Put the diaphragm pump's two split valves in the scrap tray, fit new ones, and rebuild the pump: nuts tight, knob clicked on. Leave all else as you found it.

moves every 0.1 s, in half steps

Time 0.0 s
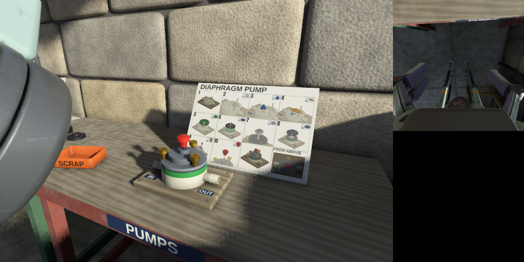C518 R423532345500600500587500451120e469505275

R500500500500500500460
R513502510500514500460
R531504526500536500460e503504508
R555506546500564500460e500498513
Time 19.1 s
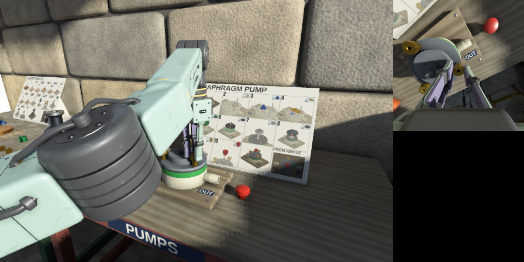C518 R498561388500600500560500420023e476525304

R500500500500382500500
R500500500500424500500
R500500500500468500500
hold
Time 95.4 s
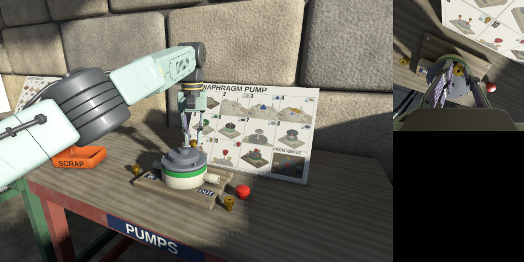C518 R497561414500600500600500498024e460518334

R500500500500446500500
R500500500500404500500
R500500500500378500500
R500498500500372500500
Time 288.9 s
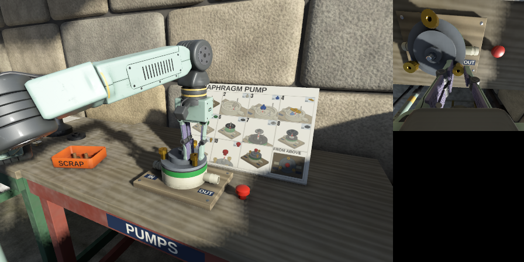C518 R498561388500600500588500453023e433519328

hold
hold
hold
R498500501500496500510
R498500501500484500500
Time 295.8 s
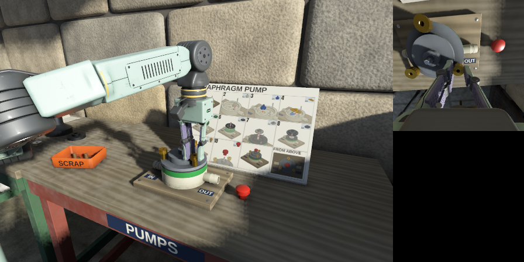C518 R498562388500600500585500448023e433518328

R498500501500498500510
R498500501500496500500
R500500500500484500500
R500500500500444500500
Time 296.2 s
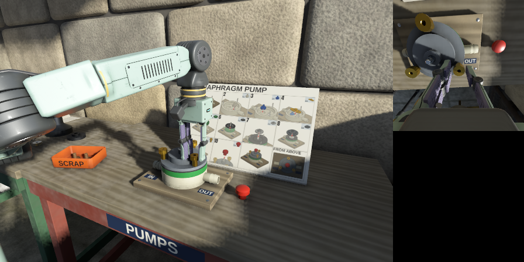C518 R498562388500600500588500452033e433518328

R501500502500402500500
R501500502500380500500
R502500499500374500500
R499500498498374501500e506512501
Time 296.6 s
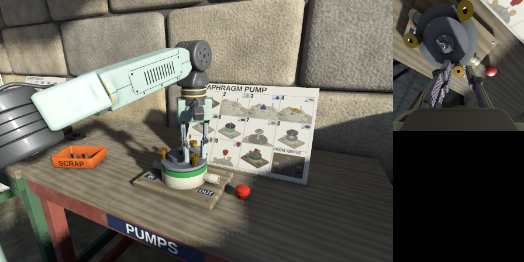C518 R498562388500600500597500526033e435524327

R500500500500372500500e503506500
R500500500500372500500e500500500
R500500500500376500500e498496501
R500500500500376500500
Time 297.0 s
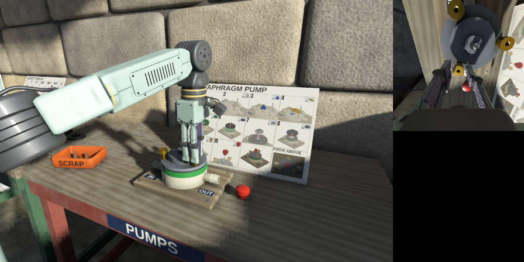C518 R498562388500600500538500592033e435524327

R500500500500374500500e497494500
R500502500500376500500
R499500498499376498500e502504499
R500500500500374500500e500500500
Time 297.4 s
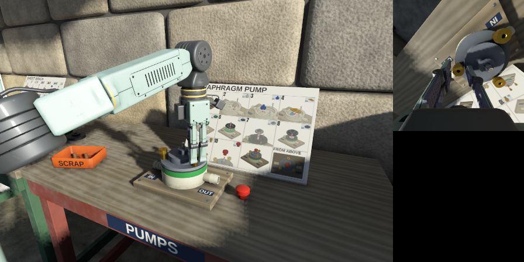C518 R498562388500600500452500588033e436525327

R500500500500372500500
R500500500500372500500e498494501
R500502500500374500500e498494501
R500498500500372500500
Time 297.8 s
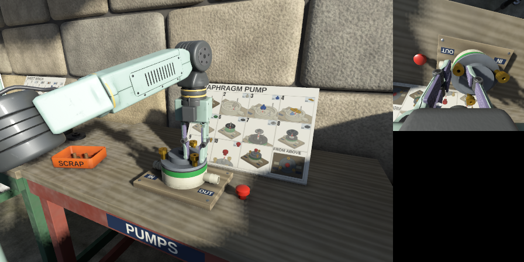C518 R498562388500600500401500517033e435524327

R500500500500374500500e500498500
R500500500500376500500
R499500498499374498500e497494500
R500500500500372500500e498496501
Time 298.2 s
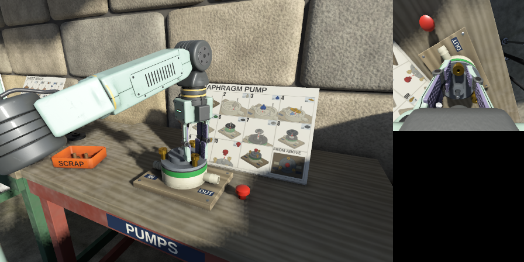C518 R498562388500600500425500434033e436525327

R500500500498372501500
R501500502500372500500e501498502
R500502500500376500500
R499500498500374500500e504512499
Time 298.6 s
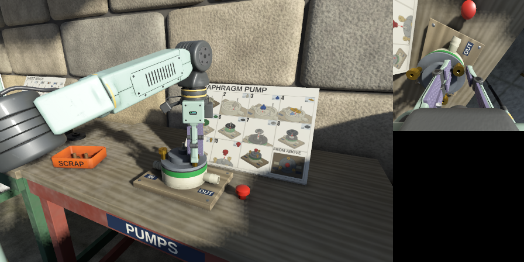C518 R498562388500600500506500400033e436525327

R500500500500384500500
R501500502500424500500
R500500500
R500500500
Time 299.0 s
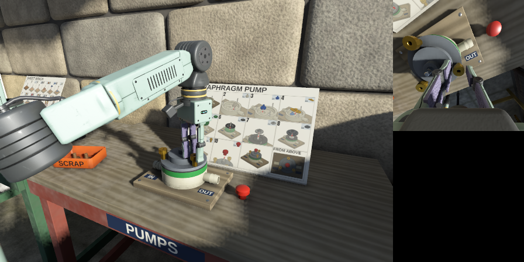C518 R498562388500600500558500419033e437528327

hold
R500500500500500500484
R500500500500504500500
R500500500500508500500
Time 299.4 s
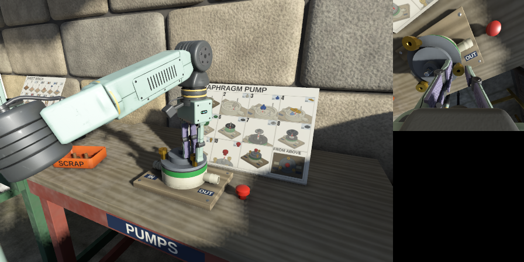C518 R498562388500600500557500418025e437528327

R500500500500510500500
R498500501500516500500
R498500501500556500500
R498500501500598500500
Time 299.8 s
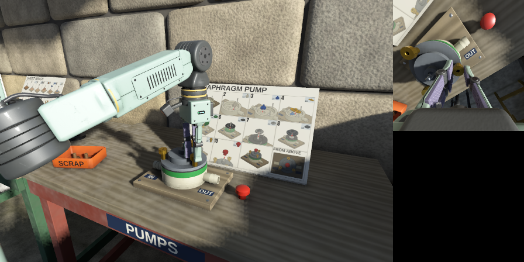C518 R498562388500600500531500405023e437527327

R498500501500620500500
R498500501500622500500e483462501
R500500503500624500500
R500500503500624500500e488476502
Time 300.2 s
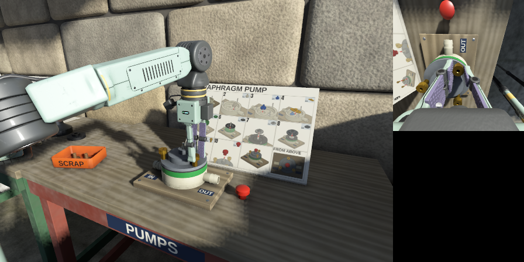C518 R498562388500600500447500415023e434520328

R501500502500624500500e498496501
R501500502500626500500e500500500
R501500502500626500500e503504500
R501500502500624500500
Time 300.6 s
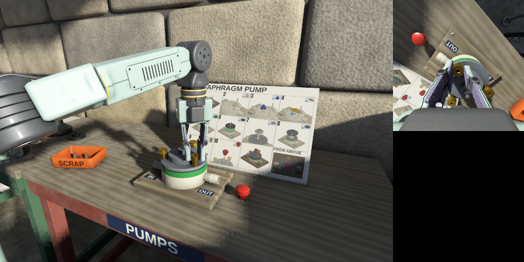C518 R498562388500600500401500489023e433519328

R501500502500624500500e503504500
R501500502500624500500
R500500500500626500500e502506499
R500500500500626500500e500502500
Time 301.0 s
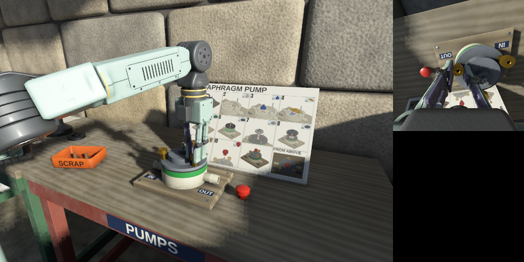C518 R498562388500600500428500569023e433519328

R500500500500626500500e500502500
R500500500500628500500e500500500
R500500500500626500500e500498500
R500500500500626500500e502504499
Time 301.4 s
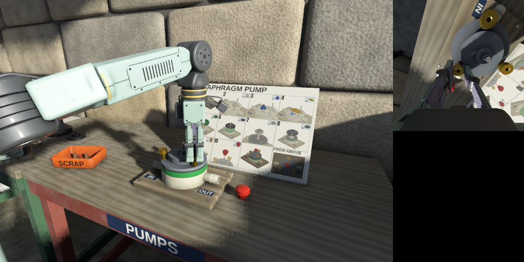C518 R498562388500600500510500600023e434519328

R500500500500626500500e497498500
R499500498500624500500e500502500
R499500498500624500500e499500498
R499500498500626500500e500498500
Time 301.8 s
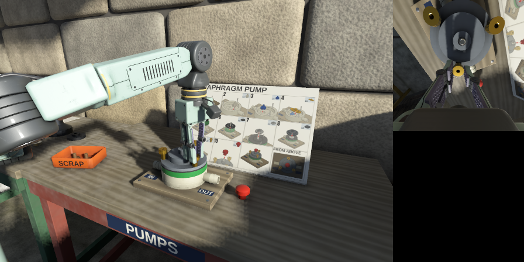C518 R498562388500600500584500555023e434519328

R499500498500626500500e502504499
R499500498500626500500e499500498
R497500500500624500500e497494500
R498500501500616500500e497494500
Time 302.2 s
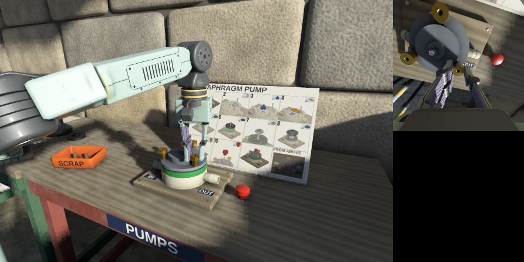C518 R498562388500600500595500470023e433519328

R498500501500574500500
R498500501500532500500
hold
hold
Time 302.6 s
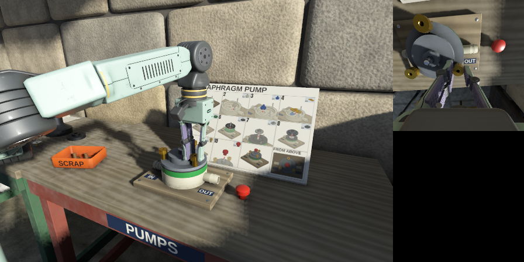C518 R498562388500600500585500448023e433518328

R498500501500494500510
R498500501500484500500
R498500501500444500500
R500500500500402500500
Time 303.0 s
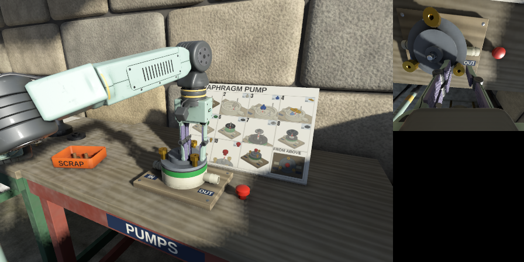C518 R498562388500600500596500472033e434519328

R500500500500380500500
R500500500500374500500
R500500500500376500500e506512501
R502500499500376500500
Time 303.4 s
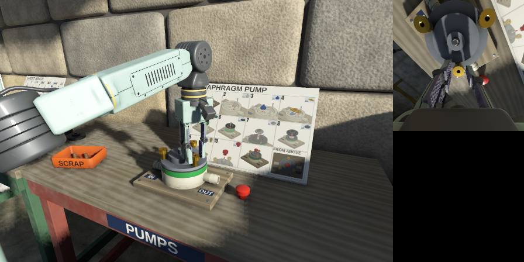C518 R498562388500600500582500557033e436524327

R502500499500376500500e500500500
R500500500500374500500e497494500
R500500500499374498500
R500500500500374500500e497496500
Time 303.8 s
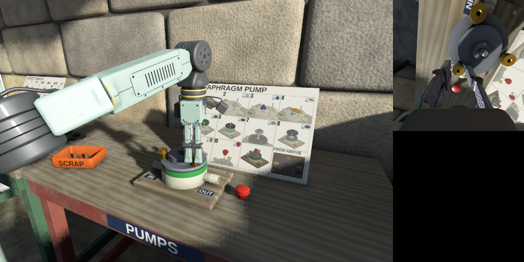C518 R498562388500600500507500600033e436525327

R500500500500378500500
R499500498500376500500e500500500
R498500501500372500500e497496500
R500500500500382500500
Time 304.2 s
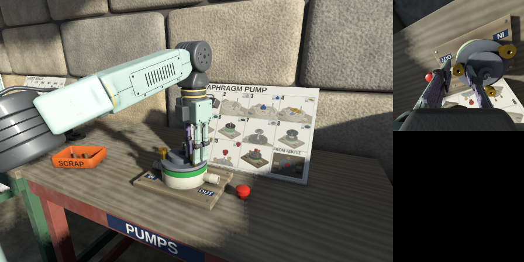C518 R498562388500600500427500568033e436524327

R500500500500422500500
hold
R500500500
R500500500500500500500
hold
R500500500
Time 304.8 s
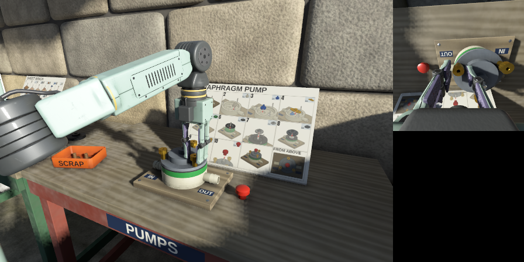C518 R498562388500600500413500550033e436526327

R500500500500502500477
R500500500500504500500
R500500500500508500500
R500500500500510500500
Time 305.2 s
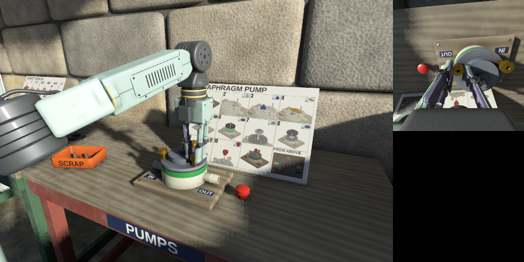C518 R498562388500600500415500552023e436525327

R500500500500516500500
R500500500500552500500
R500500500500594500500
R500500500500616500500
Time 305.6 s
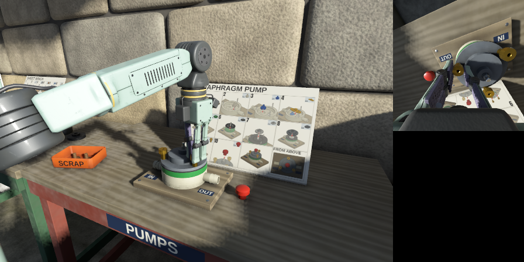C518 R498562388500600500440500580023e435523327

R500500500500618500500
R500498500500622500500e496488501
R500498500500620500500
R500498500500620500500e503504500
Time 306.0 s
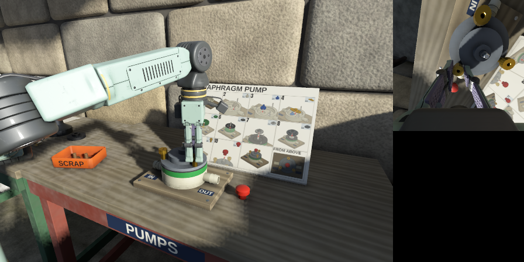C518 R498562388500600500520500598022e433519328

R499498498500620500500e501500502
R499498498500620500500e500500500
R499498498500612500500e503504500
R499498498500576500500
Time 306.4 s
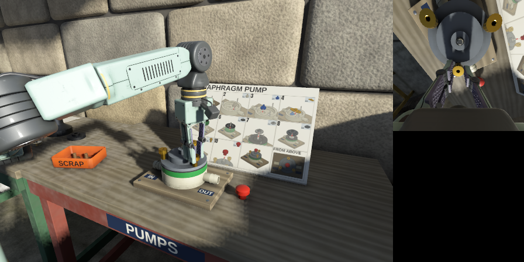C518 R498562388501600500586500552023e434520328

hold
hold
hold
R498500501500548500500
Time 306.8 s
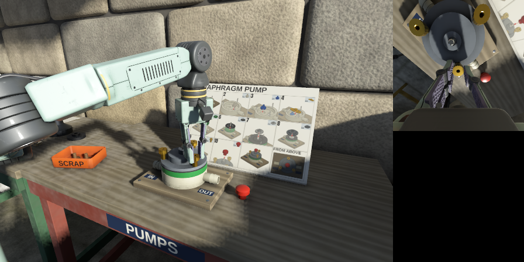C518 R498562388501600500592499540022e433520328

R498500501500594500500e497490502
R498498501501618502500e501500502
R500498503501610502500e504508499
R500498503501572502500
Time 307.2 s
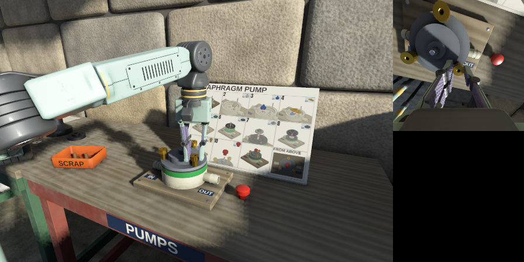C518 R498562388500600500596500471023e433519328

R499500498500532500500
R497500500
hold
R500500500500500500500
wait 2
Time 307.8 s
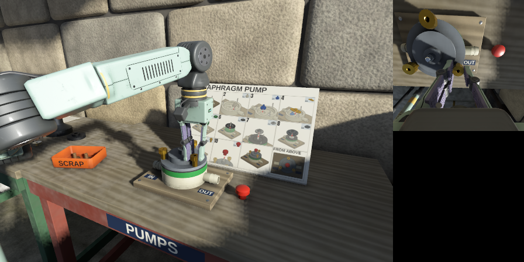C518 R498562388500600500591500458022e433519328

hold
R500500500500500500532
hold
hold
hold
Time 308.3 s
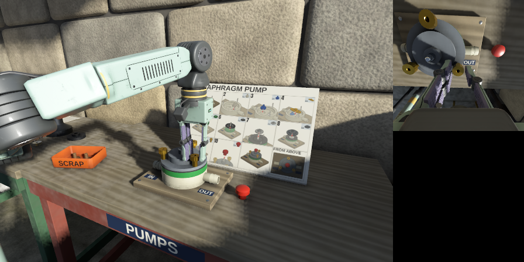C518 R498562388500600500591500458034e433519328

hold
hold
hold
hold
hold
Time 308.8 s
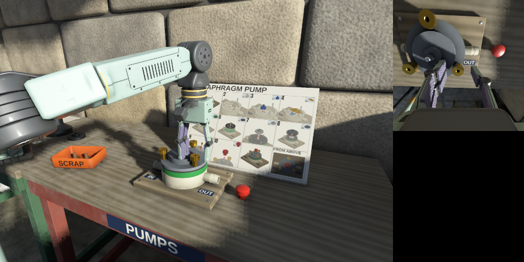C518 R498562388500600500591500458054e433519328

R498490501
R500478500
R512466498500490500500
R529462492500476500500
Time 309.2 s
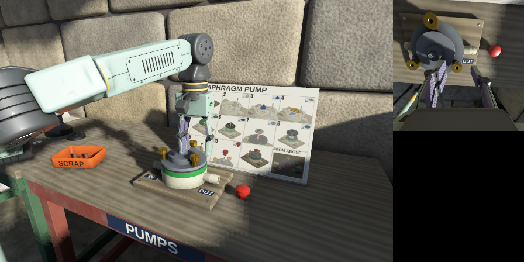C518 R500557388500600500593500463055e434517329

R558482487500464500500
R583510479500458500500
R593538479498456501500
R593554479499456498500
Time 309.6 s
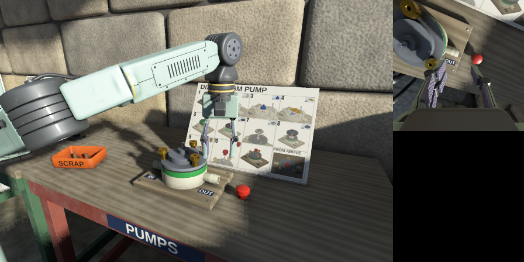C518 R516560384499600500600501492055e441521336

R583562482499458498500
R572564484499462498500
R551556490500470497500
R531544493500478497500
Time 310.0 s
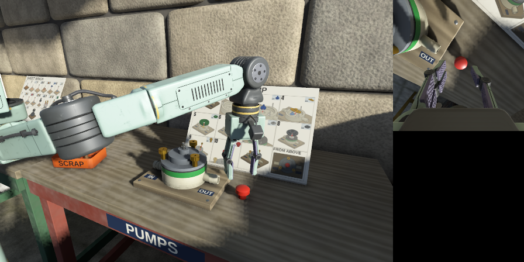C518 R529572381499600500599501516055e449528343

R513524494499488498500
R504510499499494498500
hold
hold
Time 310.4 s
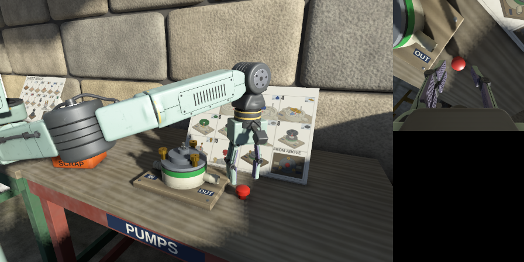C518 R530574381500600500598500520055e450530344

hold
hold
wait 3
R498522501
R500542500
